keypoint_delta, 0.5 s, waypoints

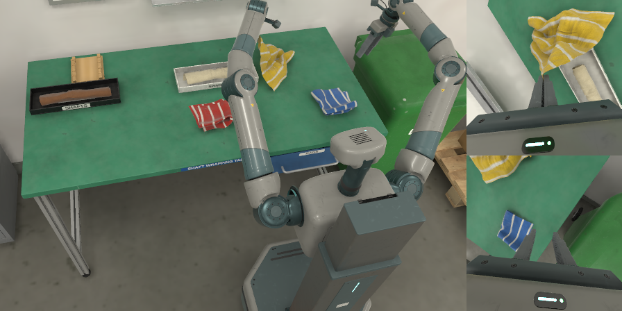R 607 1165 1447, -27 96 1, 77 21 61, 43. L 148 1158 1524, 6 85 53, -19 53 -83, 2. Base. Camera 2195, 4 80 60, 100 -5 0

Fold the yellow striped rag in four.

R500500500 L494498499499498504498503496 B500500500
